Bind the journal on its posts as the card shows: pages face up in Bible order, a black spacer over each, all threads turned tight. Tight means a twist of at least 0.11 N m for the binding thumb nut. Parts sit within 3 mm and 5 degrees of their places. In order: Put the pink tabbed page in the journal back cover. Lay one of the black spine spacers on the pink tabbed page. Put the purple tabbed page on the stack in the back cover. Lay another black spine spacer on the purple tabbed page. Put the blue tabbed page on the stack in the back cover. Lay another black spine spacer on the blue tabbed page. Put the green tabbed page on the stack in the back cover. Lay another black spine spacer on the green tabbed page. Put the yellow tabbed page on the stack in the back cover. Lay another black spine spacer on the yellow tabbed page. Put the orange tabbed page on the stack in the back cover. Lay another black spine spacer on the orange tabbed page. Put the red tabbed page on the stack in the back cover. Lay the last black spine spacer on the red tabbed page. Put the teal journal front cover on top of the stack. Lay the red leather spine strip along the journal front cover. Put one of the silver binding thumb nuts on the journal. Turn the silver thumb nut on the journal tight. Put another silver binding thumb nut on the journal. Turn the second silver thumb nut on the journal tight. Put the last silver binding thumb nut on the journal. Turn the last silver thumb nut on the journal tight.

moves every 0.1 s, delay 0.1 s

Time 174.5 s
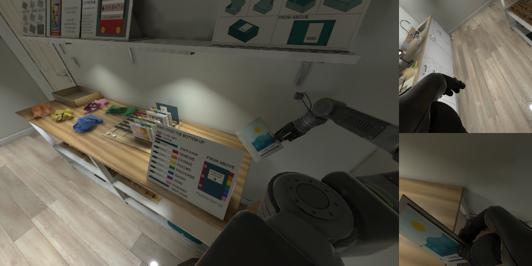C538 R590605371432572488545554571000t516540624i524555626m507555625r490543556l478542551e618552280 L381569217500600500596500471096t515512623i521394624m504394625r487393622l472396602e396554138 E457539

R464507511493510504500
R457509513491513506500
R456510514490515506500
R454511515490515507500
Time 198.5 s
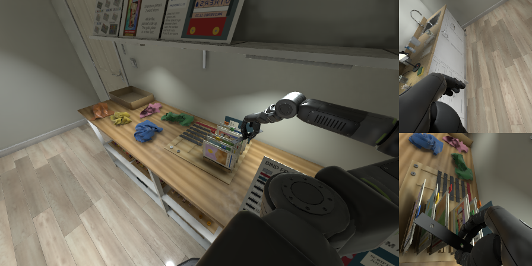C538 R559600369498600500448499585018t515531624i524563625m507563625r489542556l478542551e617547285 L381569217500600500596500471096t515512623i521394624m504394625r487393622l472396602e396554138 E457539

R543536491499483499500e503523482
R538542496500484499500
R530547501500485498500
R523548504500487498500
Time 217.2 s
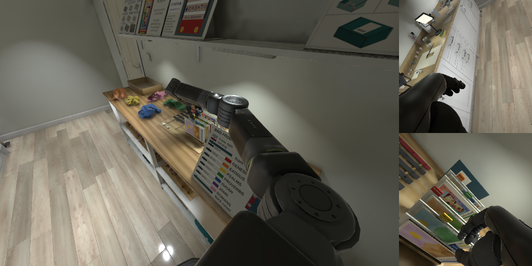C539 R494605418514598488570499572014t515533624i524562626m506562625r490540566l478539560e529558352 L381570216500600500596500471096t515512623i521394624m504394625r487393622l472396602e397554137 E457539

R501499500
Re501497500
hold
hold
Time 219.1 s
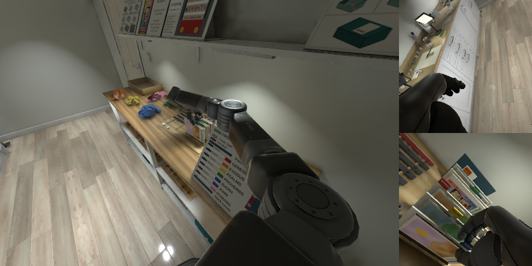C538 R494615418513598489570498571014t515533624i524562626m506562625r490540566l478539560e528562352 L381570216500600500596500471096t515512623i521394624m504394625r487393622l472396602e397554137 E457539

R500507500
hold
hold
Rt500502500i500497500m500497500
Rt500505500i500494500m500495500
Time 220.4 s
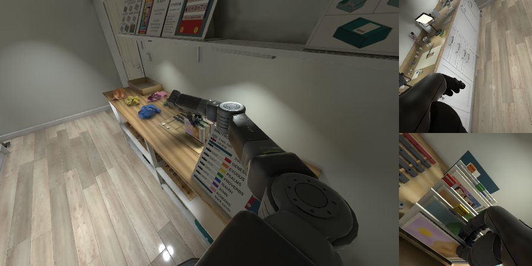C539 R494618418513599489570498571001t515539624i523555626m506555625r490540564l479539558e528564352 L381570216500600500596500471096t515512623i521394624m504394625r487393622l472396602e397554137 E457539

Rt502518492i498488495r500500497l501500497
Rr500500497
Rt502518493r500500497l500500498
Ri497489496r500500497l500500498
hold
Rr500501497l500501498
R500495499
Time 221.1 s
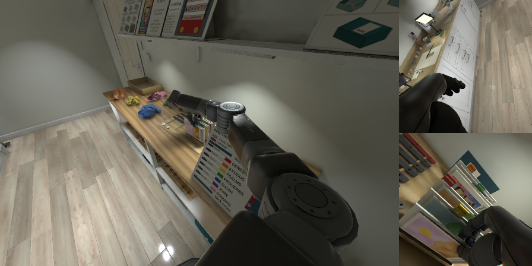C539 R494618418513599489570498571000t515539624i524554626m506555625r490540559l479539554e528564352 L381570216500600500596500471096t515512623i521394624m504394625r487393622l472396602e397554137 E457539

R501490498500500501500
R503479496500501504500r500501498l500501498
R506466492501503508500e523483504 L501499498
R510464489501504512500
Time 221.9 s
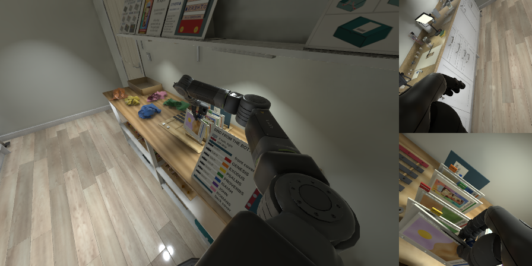C539 R499602411485599493575516564000t515539624i524554626m506555625r490542556l478542551e550558352 L381569216500600500596500471096t515512623i521394624m504394625r487393622l472396602e397554137 E457539

R516491484502506519500
R517492483502507518500
R519492483501508518500
R521493484501508518500
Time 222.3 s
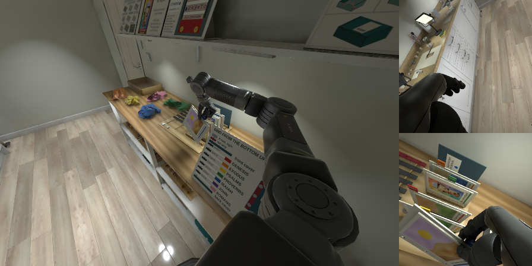C539 R504598405461592499575533558000t515539624i524554626m506555625r490542556l478542551e569559346 L381569216500600500596500471096t515512623i521394624m504394625r487393622l472396602e397554137 E457539

R522493485502508518500
R524493485502508518500
R526493485501508517500
R528494486501509517500
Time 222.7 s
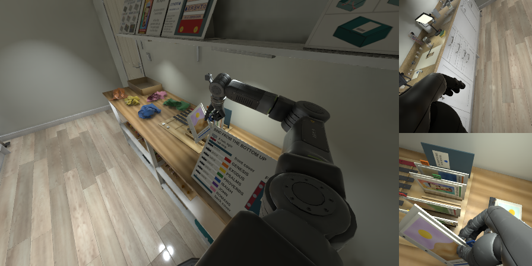C538 R513595399439579507571550550000t515539624i524554626m506555625r490542556l478542551e586557336 L381569216500600500596500471096t515512623i521394624m504394625r487393622l472396602e396554137 E457539

R529494487501510517500
R531495487501510516500
R534495487500511516500
R537495488500511516500
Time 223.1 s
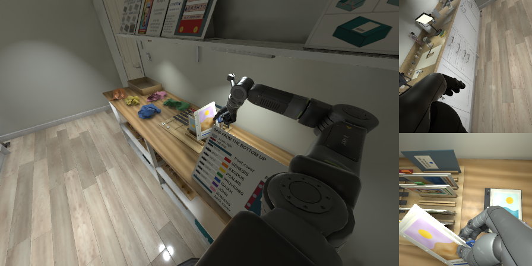C538 R523593395426566517565563543000t515539624i524554626m506555625r490542556l478542551e598554325 L381569216500600500596500471096t515512623i521394624m504394625r487393622l472396602e396554138 E457539

R539496489500512515500e530492454
R541497490499512514500e525496456
R543498491499513514500e521499457
R544500490498514514500
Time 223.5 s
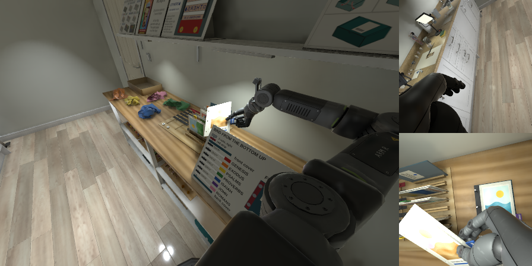C538 R539591391418549530557576532000t515539624i524554626m506555625r490542556l478542551e610550308 L381569216500600500596500471096t515512623i521394624m504394625r487393622l472396602e396554138 E457539

R543502488497514513500
R543505486495513513500
R542510485494513512500
R539516482492513511500
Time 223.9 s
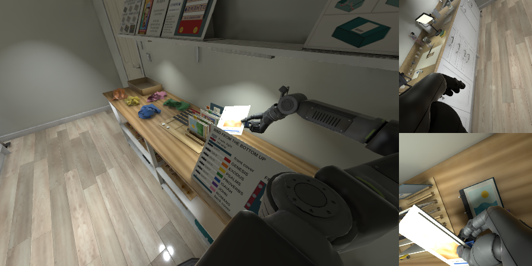C538 R557593386417535544546587518000t515539624i524554626m506554625r490542556l478542551e616550291 L381569216500600500596500471096t515512623i521394624m504394625r487393622l472396602e396554138 E457539

R535522479490513509500e505507470
R530527477488512508500
R525533475486511506500
R519537474484509505500
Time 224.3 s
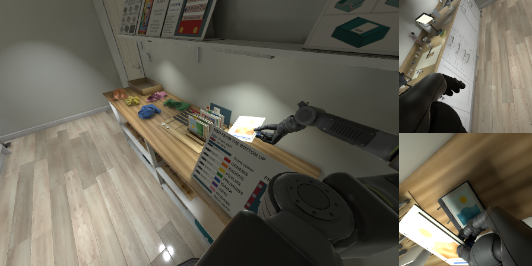C538 R572602378422532554536593497000t515539624i524554626m506554625r490542556l478542551e618553279 L381569217500600500596500471096t515512623i521394624m504394625r487393622l472396602e396554138 E457539

R513541475483507503500
R506541481485505502500
R499536490489504501500e500505507
R496527497493503501500e499506511
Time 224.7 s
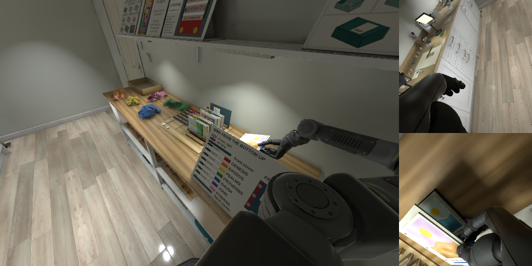C538 R576619369425540553530592474000t515539624i524554626m506554625r490542556l478542551e618552276 L381569217500600500596500471096t515512623i521394624m504394625r487393622l472396602e396554138 E457539

R494517502496501500500e499504511
R495509503
hold
hold
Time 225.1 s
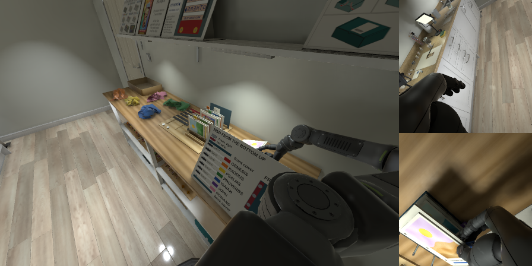C538 R575626369426542552529590469000t515539624i524554626m506554625r490542556l478542551e618554280 L381569217500600500596500471096t515512623i521394624m504394625r487393622l472396602e396554138 E457539

hold
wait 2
R498499501
R497499502
hold
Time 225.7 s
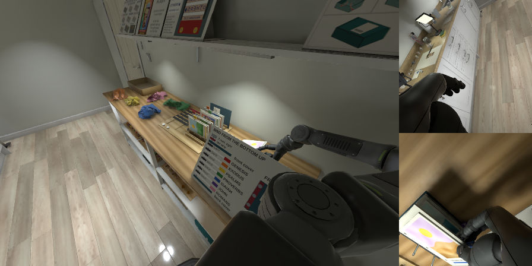C538 R575626369426542552530590469000t515539624i524554626m506554625r490542556l478542551e618554281 L381569217500600500596500471096t515512623i521394624m504394625r487393622l472396602e396554138 E457539

hold
hold
R499500500502501502500t501518492i497488495m500492496r500501500
R498501501504501504500
R497503502507502507500
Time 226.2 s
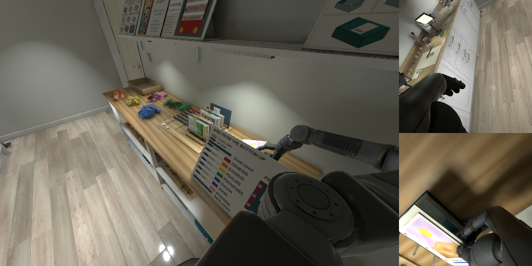C538 R574626370426541553529591470000t515539624i524554626m506554625r490542556l478542551e618554281 L381570217500600500596500471096t515512623i521394624m504394625r487393622l472396602e396554138 E457539

R497506503510502509500
R495509506511502510500
R491512509511502510500
R488515512510501509500
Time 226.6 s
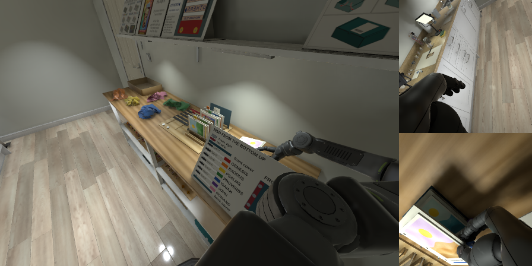C538 R573628371423525559517597481000t515539624i523554626m507554625r490543556l478542551e618562276 L381569217500600500596500471096t515512623i521394624m504394625r487393622l472396602e396554138 E457539

R487517513508501508500
R490516511506500505500
R494515506504500504500
R497512502
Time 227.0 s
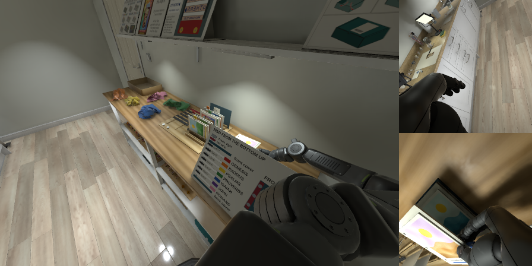C538 R569634376422510562506600492000t515539624i523554626m507554625r490543556l478542551e616575276 L381569217500600500596500471096t515512623i521394624m504394625r487393622l472396602e396554138 E457539

R499509500
R499505500
R498503501
R497502502
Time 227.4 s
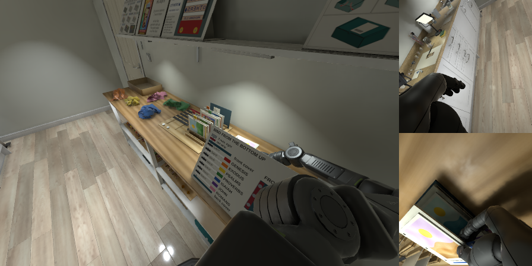C538 R568638376422507562504600494000t515539624i523554626m507554625r490543556l478542551e615579276 L381569217500600500596500471096t515512623i521394624m504394625r487393622l472396602e396554138 E457539

R497502503
R497501503
R498501502
R498501501
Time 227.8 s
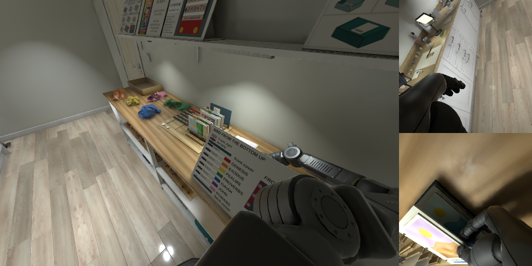C538 R568639377422507562504600494000t515539624i523554626m507554625r490543556l478542551e615579278 L381570217500600500596500471096t515512623i521394624m504394625r487393622l472396602e396554138 E457539

R499502500501500500500
R499503500
R499503500
hold
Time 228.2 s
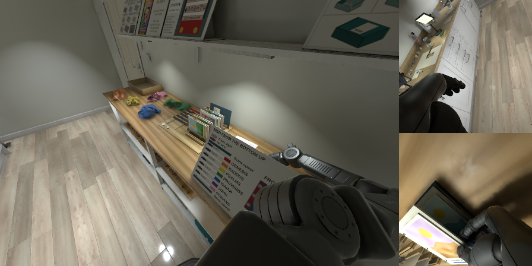C538 R568640377422507562504600494000t515539624i523554626m507554625r490543556l478542551e615580278 L381570217500600500596500471096t515512623i521394624m504394625r487393622l472396602e396554138 E457539

hold
hold
R499503501498500499500
R499505502497500498500
R499504502496500496500
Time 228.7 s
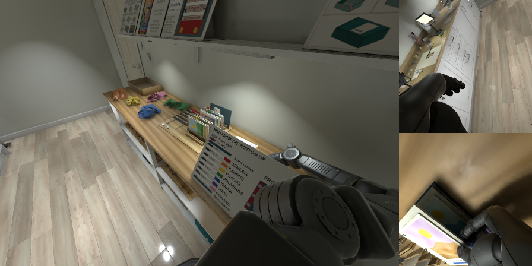C538 R568641377422507562504600494000t515539623i523554626m507554625r490543556l478542551e615580278 L381570217500600500596500471096t515512623i521394624m504394625r487393622l472396602e396554138 E457539

R498501502495500495500
R498499502495500495500
R497499502495500495500
R497499502495500495500
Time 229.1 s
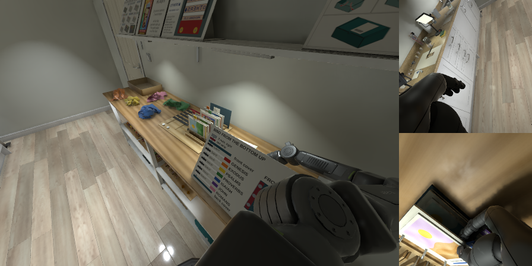C538 R568642378423516561510599487000t515539623i523554626m507554625r490543556l478542551e616575283 L381569217500600500596500471096t515512623i521394624m504394625r487393622l472396602e396554138 E457539

R497499502495500495500e501487510
R498499502496500496500
R498499501497500497500
hold
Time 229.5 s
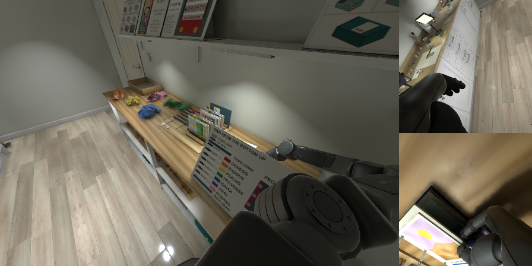C538 R567642378424525560516597481000t515539623i523554626m507554625r490543556l478542551e616569287 L381569216500600500596500471096t515512623i521394624m504394625r487393622l472396602e396554138 E457539

hold
hold
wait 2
R500500500
hold
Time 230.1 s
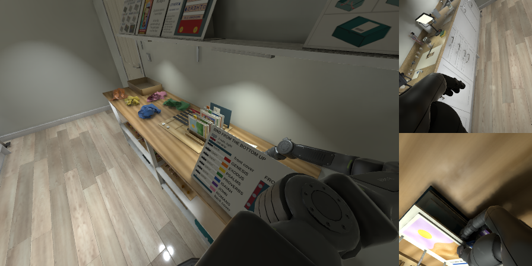C538 R567642378424527560518596480000t515539623i523554626m507554625r490543556l478542551e616568288 L381569216500600500596500471096t515512623i521394624m504394625r487393622l472396602e396554138 E457539

hold
hold
R499499500498500498500t501509497i499494498m499496498
R499499500496500496500t500501500i500499500m500499500
R499499500492500493500t500499500i500501500m500501500
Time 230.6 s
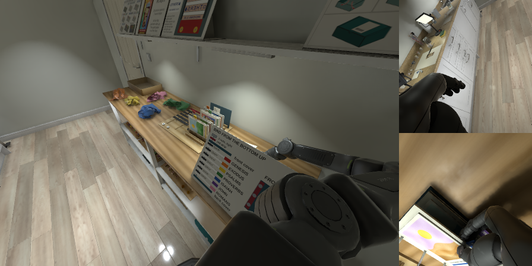C538 R567642378424528559518596479000t515539623i523554626m507555625r490543556l478542551e616567288 L381569216500600500596500471096t515512623i521394624m504394625r487393622l472396602e396554138 E457539

R499500500489500490500t500499500i500502500m500502500
R499500500487500488500t500498499i499502499m500502499
R500500499486500487500t500498500i499503500m500503500
R501500499486500486500t500495500i500506500m500505500r500499504l500498503
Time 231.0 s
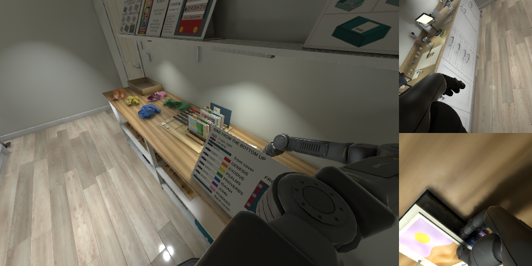C538 R567643378429545554530589466005t515537624i523556626m507557625r490543556l478542551e614559297 L381569216500600500596500471096t515512623i521394624m504394625r487393622l472396602e396554138 E457539

R501500498486500486500t500497501i501505500m500503500
R503500496487500488500m500502500r500498507l501498506
R507501492490500490500t500497501i501503500m499503500r500499504
R513502486493500493500t501493500i500507500m499508500r500501503
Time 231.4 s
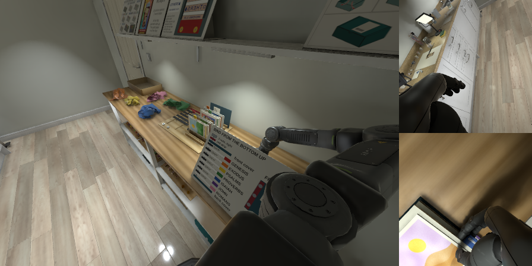C538 R569644376439566544545574450014t514533624i523561626m507562625r490542560l478540554e611554305 L381569216500600500596500471096t515512623i521394624m504394625r487393622l472396602e396554138 E457539

R517499481496500496500m499509500r500500502l500500502e506499487
R514491485498498498500r500500502l500500502
R506481495500497498500m500501500
R494477509501494497500t500499500m501498500r500499501
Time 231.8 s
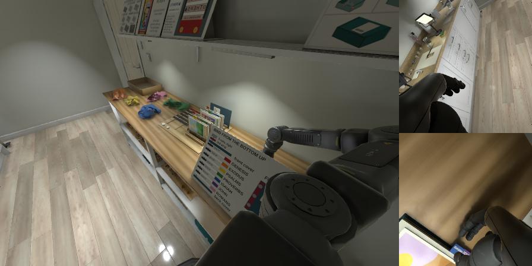C538 R575645370444573538550567446028t515526624i523568626m506570625r490541564l478539558e613553302 L381569216500600500596500471096t515512623i521394624m504394625r487393622l472396602e396554138 E457539

R485478521501491496500r500499501l501500501
R474481534501487494500
R467483542501484493500r500500501
R462483544502483492500
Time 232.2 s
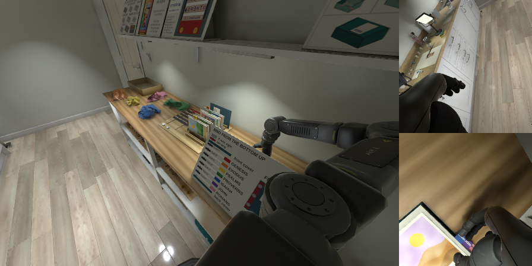C538 R571636377443576532560565453028t515526624i523568626m507569625r490540565l479539559e610553307 L381570217500600500596500471096t515512623i521394624m504394625r487393622l472396602e396554138 E457539

R459483542502483492500
R456482536503482492500
R453482531503482491500
R451481525503482491500
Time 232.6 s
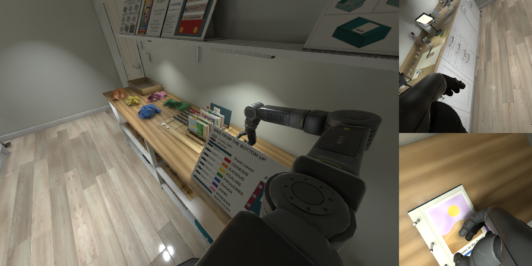C538 R553629394446582519578557474028t515526624i523568626m507569625r490541566l479539559e596557327 L381569216500600500596500471096t515512623i521394624m504394625r487393622l472396602e396554137 E457539

R449482520503482491500
R448482513503483491500
R446482508504483491500
R444484503504482491500e465498523
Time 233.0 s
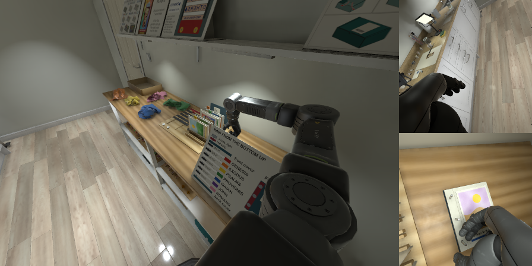C538 R536623400452587511587549494028t515526624i523568626m507569625r490541566l479539559e586558337 L381569216500600500596500471096t515512623i521394624m504394625r487393622l472396602e397554137 E457539

R442487499504482492500e462496522
R441491497503482492500
R441497495503482492500
R440501494503482492500
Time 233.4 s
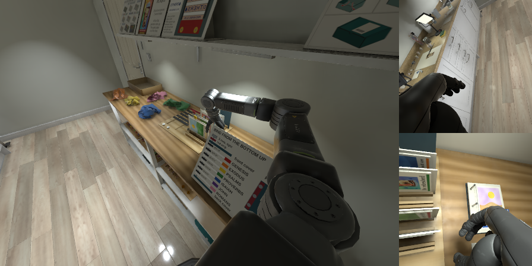C538 R514618400461592504591538519028t515526624i523568626m507569625r490541566l479539559e571558346 L381570216500600500596500471096t515512623i521394624m504394625r487393622l472396602e397554137 E457539

R440505493503482492500
R442508493503483493500
R442511492503483494500e450502508
R443514491503484494500e451503504
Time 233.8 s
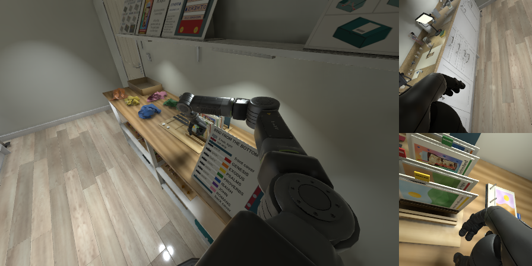C538 R490620398471596499586526543028t515526624i523568626m507569625r490541566l479539559e551559351 L381570216500600500596500471096t515512623i521394624m504394625r487393622l472396602e397554137 E457539

R444515491503484494500e449505501
R445517491503484494500e447508498
R448516492503486495500e449508495
R454513493502489496500e455507492
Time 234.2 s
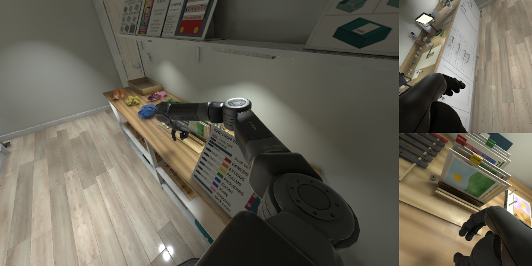C538 R468626394480598497576517562028t515526624i523568626m507569625r490541566l479539559e530561352 L382570216500600500596500471096t515512623i521394624m504394625r487393622l472396602e397554137 E457539

R463508496501491498500
R474504498501494499500
R485502500
R494500500501499500500
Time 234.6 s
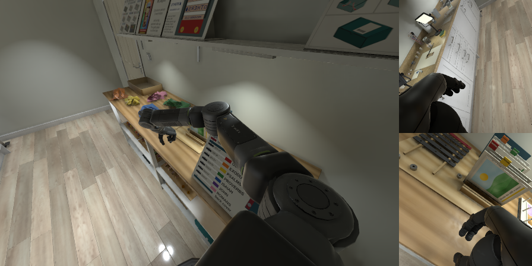C538 R452630392485599496568513572028t515526624i523568626m507569625r490541566l479539559e515563349 L382570216500600500596500471096t515512623i521394624m504394625r487393622l472396602e397554137 E457539

hold
hold
R501499500
hold
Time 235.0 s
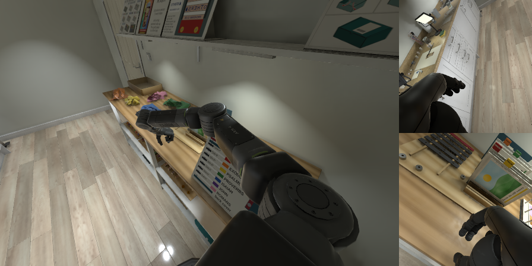C538 R450630392485599497568512573028t515526624i523568626m507569625r490541566l479539559e513564349 L382570216500600500596500471096t515512623i521394624m504394625r487393622l472396602e397554137 E457539

B502500499
B508501496
B517503491
B526505486
B534506481
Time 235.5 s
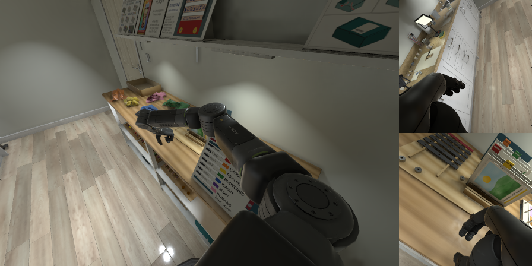C538 R449630393485599498567512573028t515526624i523568626m507569625r490541566l479539559e511564350 L381569216499600500596501471096t515512623i521394624m504394625r487393622l472396602e396554139 E457539

B541507477
B547508474
B553508472
B557509469
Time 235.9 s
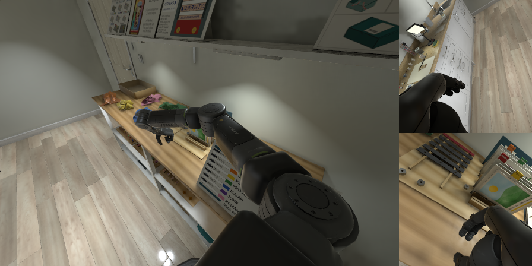C538 R450630392485599497568512573028t515526624i523568626m507569625r490541566l479539559e511564351 L381570216500600500596500471096t515512623i521394624m504394625r487393622l472396602e393554141 E457539

B559509467
B560509467
B560509467
B559509468
